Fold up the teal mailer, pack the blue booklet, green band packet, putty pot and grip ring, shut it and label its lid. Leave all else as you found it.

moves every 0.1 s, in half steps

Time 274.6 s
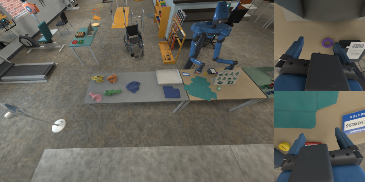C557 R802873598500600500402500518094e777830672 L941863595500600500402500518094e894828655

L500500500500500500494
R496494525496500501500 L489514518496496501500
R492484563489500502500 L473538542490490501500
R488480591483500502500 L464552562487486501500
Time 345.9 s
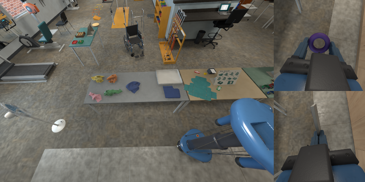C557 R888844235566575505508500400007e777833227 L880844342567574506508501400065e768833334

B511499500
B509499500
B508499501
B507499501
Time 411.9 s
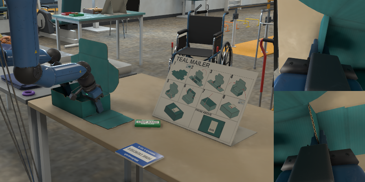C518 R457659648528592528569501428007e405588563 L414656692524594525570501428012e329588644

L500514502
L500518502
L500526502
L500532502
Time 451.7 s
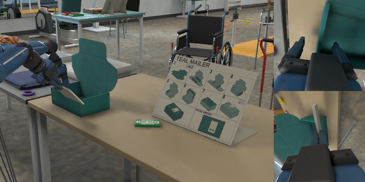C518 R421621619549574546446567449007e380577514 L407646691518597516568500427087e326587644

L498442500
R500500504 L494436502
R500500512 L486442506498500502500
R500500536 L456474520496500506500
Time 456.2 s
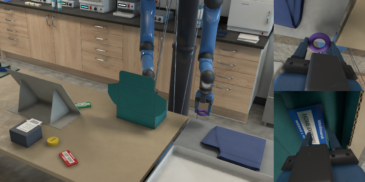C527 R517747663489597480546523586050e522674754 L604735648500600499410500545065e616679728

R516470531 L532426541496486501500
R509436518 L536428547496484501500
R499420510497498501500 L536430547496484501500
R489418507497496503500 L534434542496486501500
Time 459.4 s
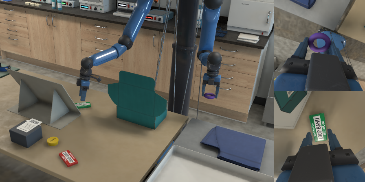C527 R422739689483598495471500596050e487665748 L614714661500600493405502530065e617679741

hold
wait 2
R500498500500500500538
hold
hold
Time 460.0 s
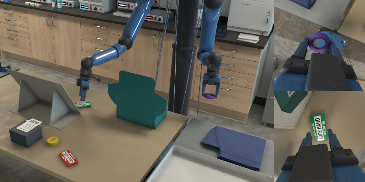C527 R422739689483598495471500596052e487665747 L614714661500600493405502530065e617679741

hold
hold
hold
R500512500
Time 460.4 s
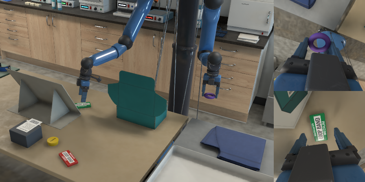C527 R422739689483598495471500596088e487665747 L614714661500600493405502530065e617679741

R498532499
R498542499
R496540499
R498536499
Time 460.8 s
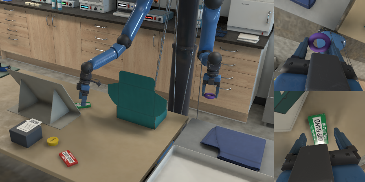C527 R422747688483598495471500596088e484662745 L614714661500600493405502530065e617679741

R498532499
R499522502
R500508500
R500502500
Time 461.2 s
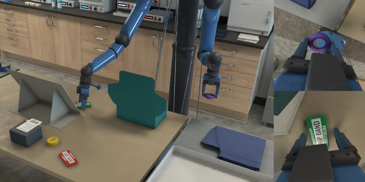C527 R421752688483598495471500596088e482660743 L614714661500600493405502530065e617679741

hold
hold
hold
R500498500501500498460
R500498500500500500460
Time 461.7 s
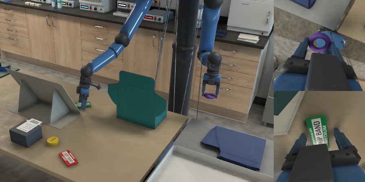C527 R421752688484599495471500596088e482659742 L614714661500600493405502530065e617679741

R500500500500500500460
R502500501500500500460
R500498500500500500460
R500500500500500500460
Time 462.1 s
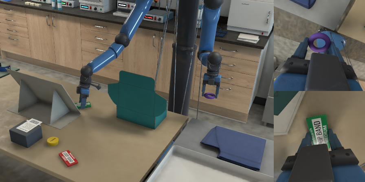C527 R421752688484599495471500596054e482660743 L614714661500600493405502530065e617679741

R500496500500500500490
R502472501500500500490
R506444502500500500490
R516426508500498500500
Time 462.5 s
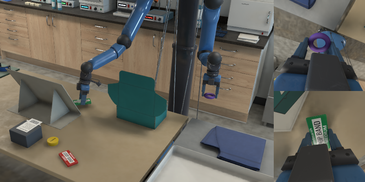C527 R422744688484598495471500596054e485663746 L614714660500600493405502530065e617679741

R531422513502494501500
R554428521502488501500
R574438531500484500500
R585444536501482498500
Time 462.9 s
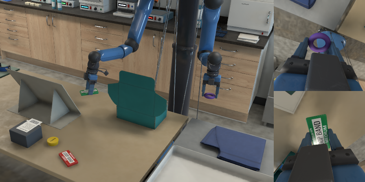C527 R435729694484598493462500592054e497671756 L614714661500600493405502530065e617679741

R587446535501480498500
R589454525501478498500
R592464509503478499500
R593482484502480501500
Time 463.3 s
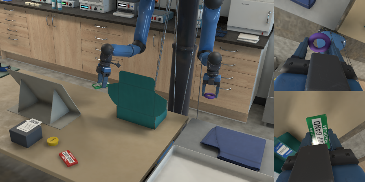C527 R455719698485598491448500585054e508677766 L614714661500600493405502530065e617679741

R592498461500480500500
R595506449501480498500
R595508442501480498500
R594510440498478499500
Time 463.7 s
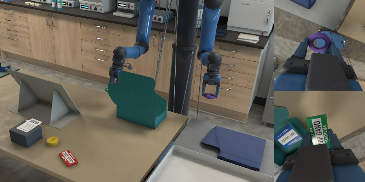C527 R472721688486599490437499578054e513677765 L614714661500600493405502530065e617679741

R594510440498478499500
R595512440499480497500
R595512440499480497500
R594510440500480500500
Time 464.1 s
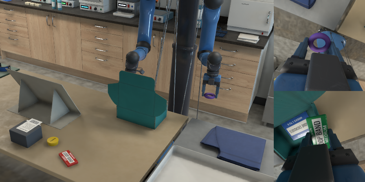C527 R496723673488599487424499565054e517676760 L614714661500600493405502530065e617679741

R594510440500480500500
R595510440498480499500
R595510442499478497500
R595510442499478497500
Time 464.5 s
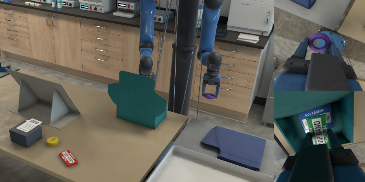C527 R516726660491599486415499553054e521673750 L614714661500600493405502530065e617679741

R587508446500482500500
R554504466500488500500
R519500488
hold
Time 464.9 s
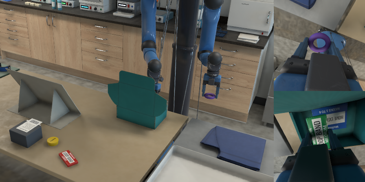C527 R526727654491599485411499546054e525670743 L614714660500600493405502530065e617679741

hold
hold
hold
R499538497
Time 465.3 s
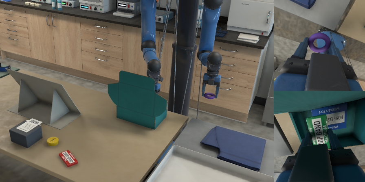C527 R526728654492599485411500546054e525670743 L614714661500600493405502530065e617679741

R497574497
R494582498
R496574499
R498560499
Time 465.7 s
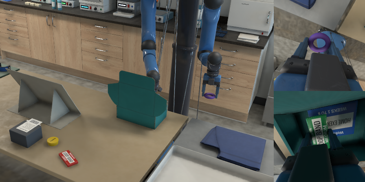C527 R525743654492599486411499547054e525669740 L614714661500600493405502530065e617679741

R498542499
R500520500
hold
hold
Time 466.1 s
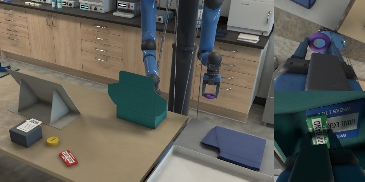C527 R525749654492599485411500546054e525668739 L614714661500600493405502530065e617679741

R499500502
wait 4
R499500502
hold
hold
R500500500500500500534
hold
hold
hold
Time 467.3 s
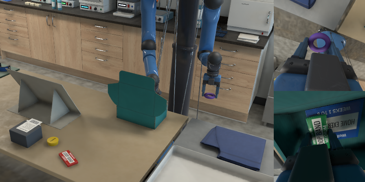C527 R525749654492599485411500546054e525668739 L614714661500600493405502530065e617679741

hold
hold
hold
hold
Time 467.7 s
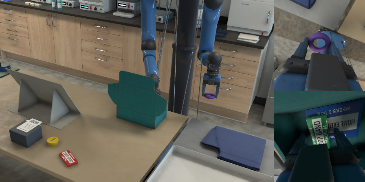C527 R525749654492599485411500546088e525668739 L614714661500600493405502530065e617679741

R499494502
R499464502
R499432502
R497412503
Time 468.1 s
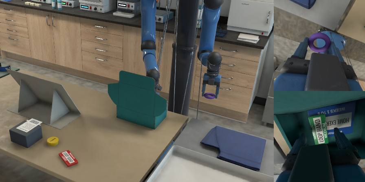C527 R525742654492598485411500546088e524669741 L614714661500600493405502530065e617679741

R489410513
R471426534500502500500
R450450557503504499500
R436468573503506499500
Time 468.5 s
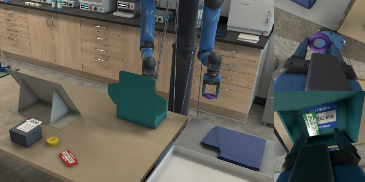C527 R517725663492599485412500548088e522673750 L614714661500600493405502530065e617679741

R429476581502506501500
R426478584502506501500
R428478583502506501500
R428480583502506501500
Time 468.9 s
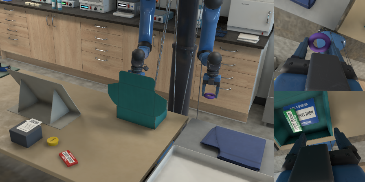C527 R501720681492599486414500552088e519677765 L614714661500600493405502530065e617679741

R428480583502506501500
R426478584503506499500
R426478584503506499500
R426478584502506501500
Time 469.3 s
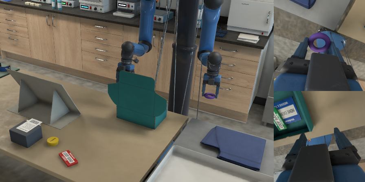C527 R486715699492599487417501555088e519679776 L614714661500600493405502530065e617679741

R428478585502506501500
R428478583502506501500
R428480583502508501500
R426478584502508501500
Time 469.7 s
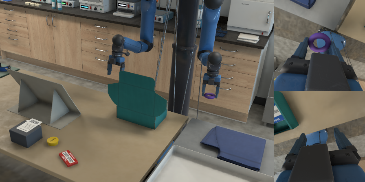C527 R470710717492599488419501559088e521679783 L614714661500600493405502530065e617679741

R431480580504506501500
R457488549
hold
R497498501
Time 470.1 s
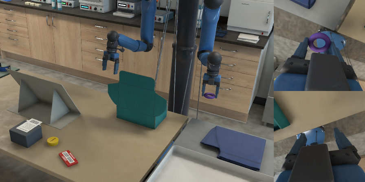C527 R463708726492599489421500561088e522679783 L614714661500600493405502530065e617679741

hold
hold
hold
B502498503
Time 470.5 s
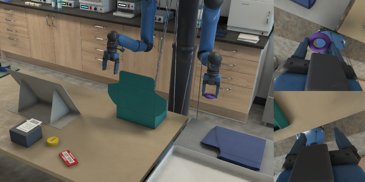C527 R463708725491599489421500561088e522679783 L614714661500600493405502530065e617679741

B507490513
B515480527
B523470540
B530463550
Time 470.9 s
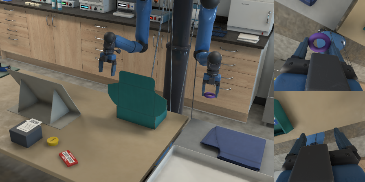C527 R457708713492599488415499553088e512679777 L613714663500600493402501521065e610679742

B535457559
B538453565
B539452568
B539453567
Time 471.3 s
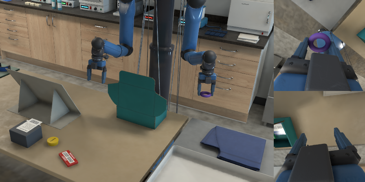C527 R445708687495599487407500538088e487679758 L608714665502600493400502504065e591679743

B537456563
B532460556
B526467546
B519475534
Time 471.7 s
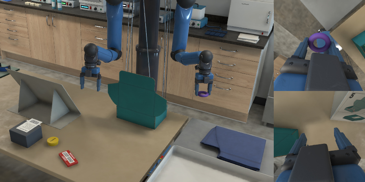C527 R440709660497599487402500521088e470679738 L605714666503600494401502487065e574679740

B511485521
hold
hold
hold
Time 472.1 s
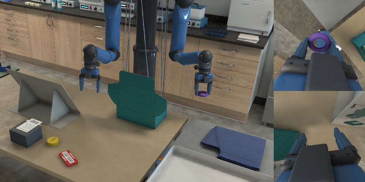C527 R440708655497599487402500518088e466679733 L604714666503600494401502483065e571679739

hold
hold
hold
hold
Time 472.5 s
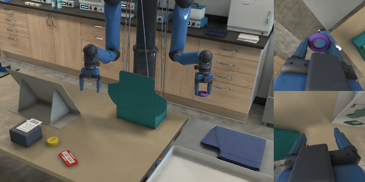C527 R440708655497599487402500518088e467679733 L604714666503600494401502483065e571679740

hold
hold
hold
R500502500 L500502500
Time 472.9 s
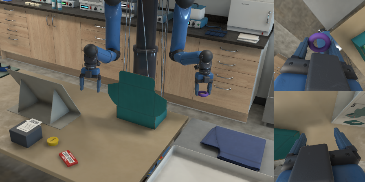C527 R441708655497599487402500518088e466679733 L605714667503600494401502483065e571679740

R498512499e500512500 L498510499e500512500
R498528499e500528500 L498526499e500528500
R500542500e500540500 L500540500e500540500
R500550500e501542503 L500550500e499542502
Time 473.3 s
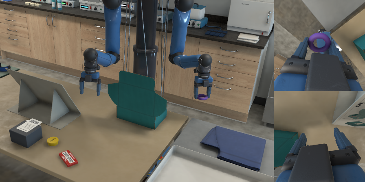C527 R440716655497599487402500518088e467684733 L604721667503600494401502483065e571684740

R502550501e501542503 L502550501e499542502
R502544501e499542502 L500544500e499542502
R500540500e500542500 L500540500e500542500
R498540499e500542500 L500540500e500542500
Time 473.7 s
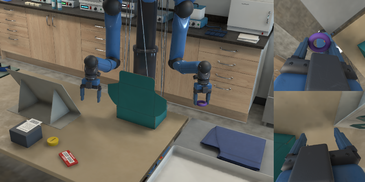C527 R440726655497599487402500518088e467694734 L605731667503600494401502483065e571693740

R498532499e499540497 L500534500e501542498
R500518500e498534495 L500520500e501534496
hold
hold
